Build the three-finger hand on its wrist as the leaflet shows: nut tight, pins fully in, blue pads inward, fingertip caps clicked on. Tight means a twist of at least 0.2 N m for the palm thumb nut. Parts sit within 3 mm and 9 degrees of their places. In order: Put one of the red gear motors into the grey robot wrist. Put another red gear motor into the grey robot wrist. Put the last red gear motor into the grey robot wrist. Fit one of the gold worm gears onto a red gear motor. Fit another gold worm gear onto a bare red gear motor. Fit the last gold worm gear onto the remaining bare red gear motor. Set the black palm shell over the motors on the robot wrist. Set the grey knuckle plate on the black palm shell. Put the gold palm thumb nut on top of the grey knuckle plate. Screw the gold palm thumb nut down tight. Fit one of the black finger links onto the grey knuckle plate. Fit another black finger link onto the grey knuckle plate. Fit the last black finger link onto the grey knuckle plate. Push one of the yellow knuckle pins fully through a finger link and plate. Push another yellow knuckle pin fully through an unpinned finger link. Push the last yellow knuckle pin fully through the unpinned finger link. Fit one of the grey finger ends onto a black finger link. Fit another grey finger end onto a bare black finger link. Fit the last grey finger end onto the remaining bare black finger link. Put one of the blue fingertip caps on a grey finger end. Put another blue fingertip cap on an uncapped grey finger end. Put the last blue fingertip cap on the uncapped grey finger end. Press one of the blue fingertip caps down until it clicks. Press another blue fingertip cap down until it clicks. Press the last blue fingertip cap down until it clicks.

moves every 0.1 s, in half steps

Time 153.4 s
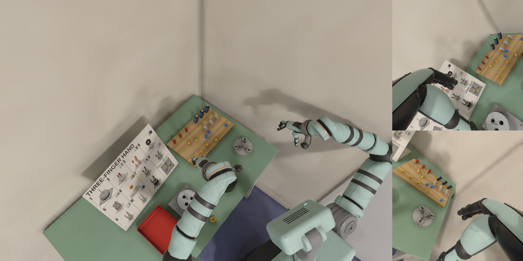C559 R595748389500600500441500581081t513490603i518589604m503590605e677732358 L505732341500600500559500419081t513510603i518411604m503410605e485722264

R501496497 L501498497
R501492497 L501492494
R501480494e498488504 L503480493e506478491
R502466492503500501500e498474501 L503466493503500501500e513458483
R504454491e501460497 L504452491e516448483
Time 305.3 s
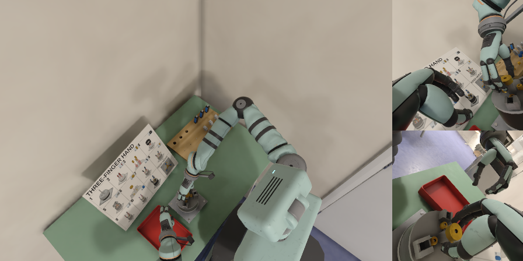C559 R486796341500600500439500421033t513517604i520562605m505562605e546720406 L470784316505586551545544422024t513479604i518442605m504442605e452734210

R503496501
Rt500501500i500497500m500498500
Rt500507500i500492500m500493500
Rt500509500i500491500m500491500
Rt501508499i499496499m500496499
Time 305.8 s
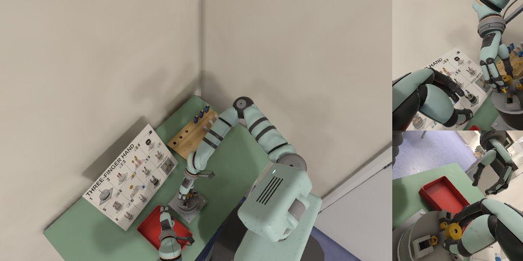C559 R486796341500600500440500420021t513522604i521557606m506557605e546720406 L470784316505586551545544422024t513479604i518442605m504442605e452734210

Rt502518494i498491497m499493497
Rt503530486i498485494m499487493
Rt504532484i498483494m499485493
Rt503533484i497481493m500483493
Rt503532484i497481493
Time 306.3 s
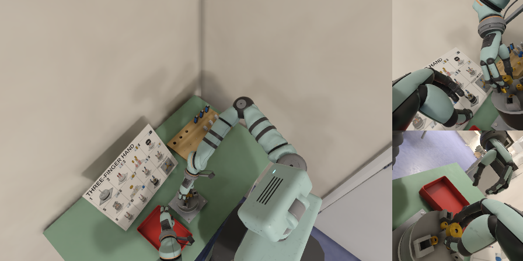C559 R487796341500600500440500420017t514526604i520556605m506556605e547721406 L470784316505586551545544422024t513479604i518442605m504442605e452734210

hold
Rm498483492
hold
hold
R503498501500512500500
R504498502500526500500
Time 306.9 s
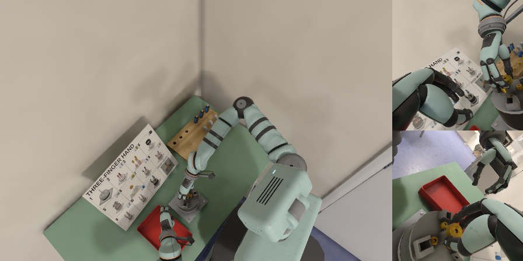C559 R487796341500600500436500423017t513526604i521555605m504556605e547720406 L470784316505586551545544422024t513479604i518442605m504442605e452734210

R504496502500532500500
R507498503500534500500
R507498503500532500500
R506496501500532500500
R506498501500534500500
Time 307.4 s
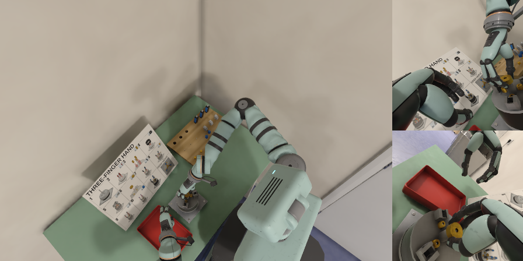C559 R487796341500600500416500446015t509527603i523555605m504555604e549724408 L470784316505586551545544422024t513479604i518442605m504442605e452734210

R506498501500534500500
R504496502500532500500
R504496502502532499500t512529485i494481492m501481491
R504496502503534501500
R505496504501534502500
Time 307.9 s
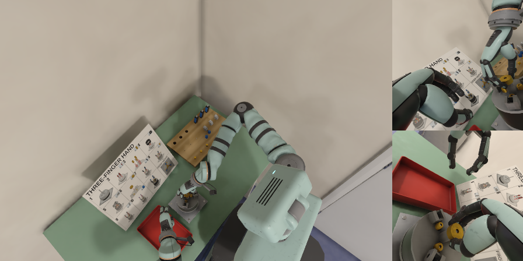C559 R487796340500600500403500474014t505528602i523553605m507557605e548730407 L470784315505586551545544422024t513479604i518442605m504442605e452734210

R505496504500528500500t515530485
R505496504500522500500t517530485
R508496502502518499500
R507496500502514499500
Rt517530484i496480492
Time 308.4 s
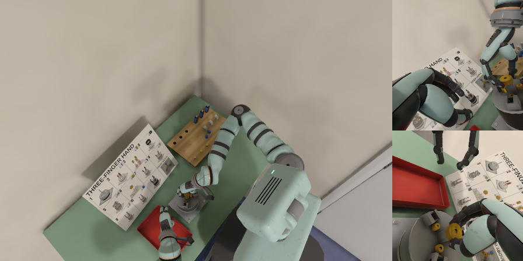C559 R487796341499600500400499493015t505528602i521555605m509556605e546733405 L469784316505586551545544422024t513479604i518442605m504442605e452734210

R507498500500504500500t518531483
hold
Rt519531483
Rt514524490i498484494m496484493
R504496500t506509498i499494499m498495499
R500498500t500499500i500501500m501500500
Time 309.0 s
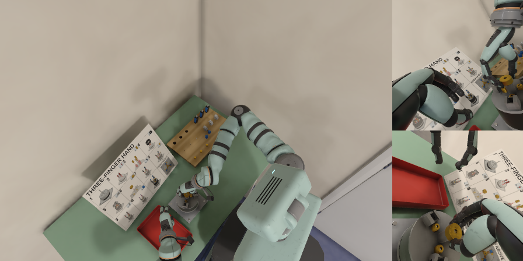C559 R487796340499600500400499494016t504527603i520555605m507556605e546733405 L470784316505586551545544422024t513479604i518442605m504442605e452734210

Ri499502500m501502500
Rt501499500i499502500m501502500
Rt501498500i500502500m501502500
Rt503493500i500505500m501506500
Rt506490501i500506500m499505500
Rt507492501i500503500m498502500
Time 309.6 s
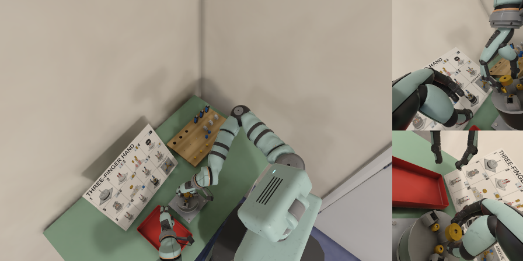C559 R486796341499600500400499495030t507520603i520562605m509562605e545733405 L470784316505586551545544422024t513479604i518442605m504442605e452734210

R503496498t505496501
Rt503499501i500499500m498499500
hold
hold
R503490501t501501500m499500500
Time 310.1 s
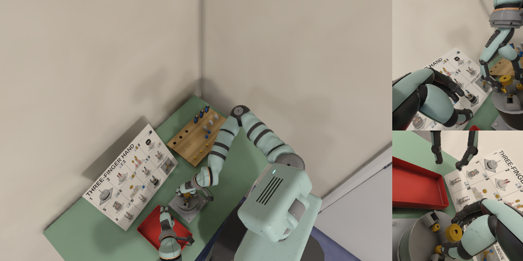C559 R487796340500600500400500495033t512516604i520562605m506562605e545733405 L470784316505586551545544422024t513479604i518442605m504442605e452734210

R503484501
R502476499e496476500
R504470502
R506472517
R507476538500502500500t500502500i500498500m500498500
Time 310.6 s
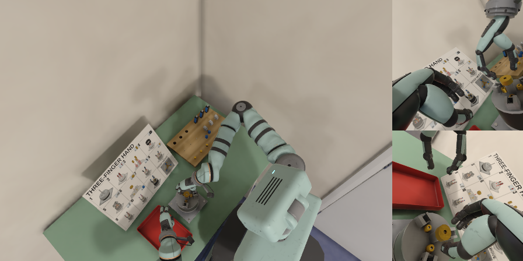C559 R487790343499600500400499495033t513517604i520562605m505562605e547727406 L470784316505586551545544422024t513479604i518442605m504442605e452734210

R510482562499508498500t501508499i500496499m500496499
R513490581500512500500t500502500i500498500m500498500
R515494592500514500500t500508498i500495499m500496499
R516496598502516499500t499498501i500501501m500501501
R516500601502518499500
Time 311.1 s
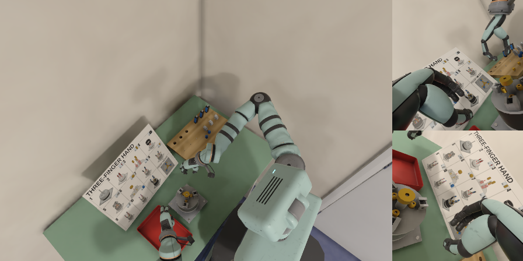C559 R490788367500600500400500508024t513522604i520559605m505559605e564722413 L470784316505586551545544422024t513479604i518442605m504442605e452734210

R515502599500518500500t500496501i500502500
R515502599500520500500
R515504599500520500500
R515504599501520502500e538486500
R515504599503520501500
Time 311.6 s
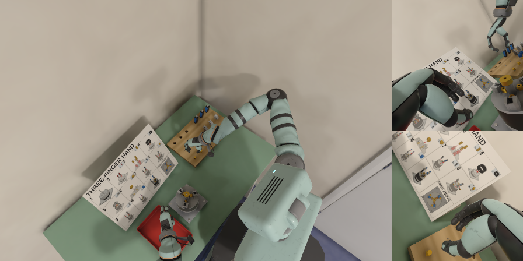C559 R494790396500600500404500526028t513519605i520559605m505560606e580719415 L470784316505586551545544422024t513479604i518442605m504442605e452734210

R516506598502520499500
R516508598500520500500
R515508599500522500500
R515508599502522499500
R515508599503520501500
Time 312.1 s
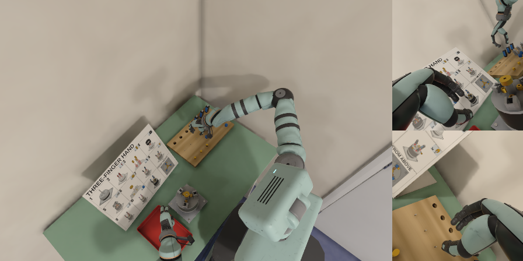C559 R498793424501600500411501545028t513519605i520560605m505560606e586718415 L470784316505586551545544422024t513479604i518442605m504442605e452734210

R514510598503518501500
R515512596503518501500
R514512598501518502500
R514514598500518500500
R514516595502516499500
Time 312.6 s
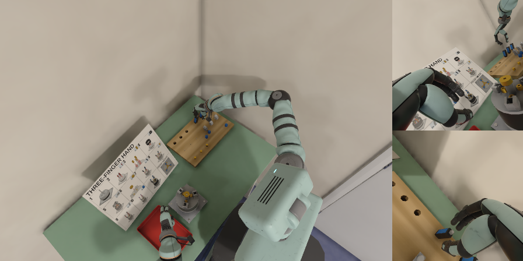C559 R502797452500600499420501559028t513519605i520560605m505560606e584722415 L470784316505586551545544422024t513479604i518442605m504442605e452734210

R513518586503514501500
R510520574503510501500e465524501
R508522554e468524498
R505520535e478532499
R502516515e483522499
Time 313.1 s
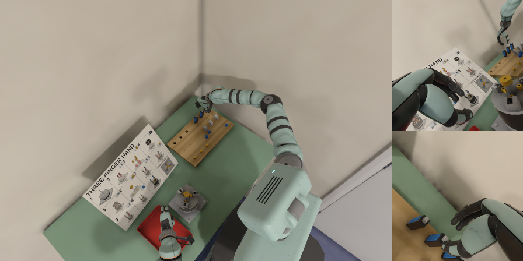C559 R504804468500600500423500564028t513519605i520560605m505560606e578729415 L470784316505586551545544422024t513479604i518442605m504442605e452734210

R501514502e487514498
R501508497e492508498
Re493506500
hold
hold
R501498497
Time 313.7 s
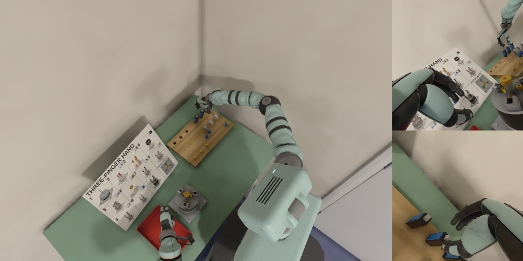C559 R504806468500600500423500564028t513519605i520560605m505560606e577730415 L470784316505586551545544422024t513479604i518442605m504442605e452734210

hold
hold
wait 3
R500494496
hold
R502496496500502500500
